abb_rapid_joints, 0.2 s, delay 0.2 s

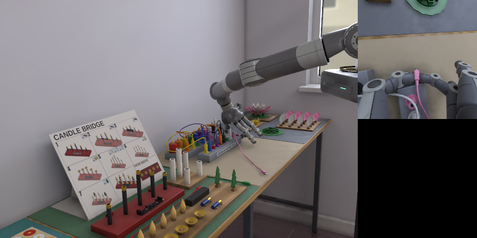R joints 28 106 -79 57 -83 -84 -6, 310 -598 25, -40 -7 -91, -60 77 21, 7, tips 0 -18 158, 30 99 175, 0 13 160, -30 95 176. Torso joints 915. Base. Camera 798 1182 570, -9 -97 -23, -99 10 -4
MoveAbsJ [28.2,106.5,-79.1,56.5,-83.0,-83.9,-5.6], vmax, fine, tool0;
g_MoveTo 7.1;
Set_thumb [0.0,-17.5,157.5];
Set_index [30.3,99.2,175.0];
Set_middle [0.0,12.9,159.6];
Set_ring [-30.3,94.8,176.5];
Set_torso [915.5];
Set_base [0.0,0.0,0.0];

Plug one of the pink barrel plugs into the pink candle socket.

MoveAbsJ [27.5,107.6,-79.8,56.0,-83.8,-83.2,-4.5], vmax, fine, tool0;
g_MoveTo 0.0;
Set_thumb [0.0,-13.7,155.9];
Set_index [30.3,99.4,174.9];
Set_middle [0.0,5.8,156.1];
Set_ring [-30.3,94.5,176.6];
